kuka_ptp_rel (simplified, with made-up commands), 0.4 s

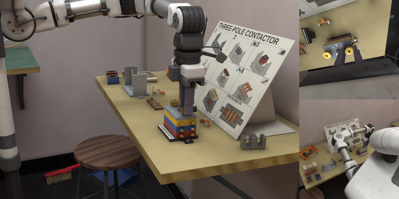R joints 21 100 95 90 80 85 -88, 468 -510 85, 0 0 -100, -38 -93 0, 24. Torso joints 590. Base. Camera -183 -1173 424, 59 74 -32, 78 -62 0

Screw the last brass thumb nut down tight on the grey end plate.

PTP_REL {A1 0.14, A2 -1.55, A3 -1.66, A4 -0.17, A5 1.71, A6 1.92, A7 47.24}
GRIP(13.8)
